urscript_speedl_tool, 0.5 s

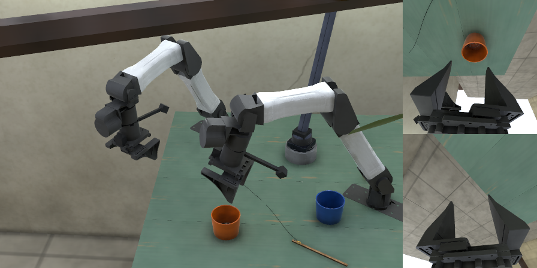R -217 1005 1396, 3 100 3, 79 -1 -61, 75. L 44 980 1170, -27 95 14, -43 1 -90, 75. Camera 1126, -3 56 83, 100 5 0

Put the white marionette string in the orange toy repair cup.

speedl(in_tool([0.000, 0.000, 0.000, 0.00, 0.00, 0.00]), a=5) # right
rq_move(0) # right
speedl(in_tool([0.008, -0.016, -0.038, -0.02, -0.03, 0.00]), a=5) # left
rq_move(1) # left
